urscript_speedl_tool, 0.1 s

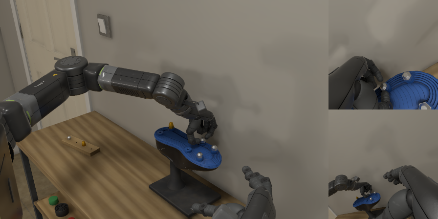R 83 429 561, -44 22 87, 84 -25 48, 96, tips 15 -12 123, 21 106 124, 4 106 125, -13 107 122, -28 104 102. L 80 580 993, 0 100 0, -76 0 -65, 11, tips 17 -28 106, 18 -65 108, 6 -44 73, -10 -41 62, -22 -40 56. Base. Camera 785, -2 43 90, 100 6 0

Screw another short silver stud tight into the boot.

speedl(in_tool([0.000, 0.000, 0.000, 0.00, 0.00, 0.00]), a=5) # right
rq_move(0) # right
set_thumb([0.000, 0.000, 0.000]) # right
set_index([0.000, 0.000, 0.000]) # right
set_middle([0.000, 0.000, 0.000]) # right
set_ring([0.000, 0.000, 0.000]) # right
set_little([0.000, 0.000, 0.000]) # right
speedl(in_tool([0.000, 0.002, 0.004, -0.01, -0.01, -1.84]), a=5) # left
rq_move(225) # left
set_thumb([0.000, 0.000, 0.000]) # left
set_index([0.000, 0.000, 0.000]) # left
set_middle([0.000, -0.001, 0.013]) # left
set_ring([0.000, 0.000, 0.000]) # left
set_little([-0.004, -0.002, 0.011]) # left
set_base([0.000, 0.000, 0.00])
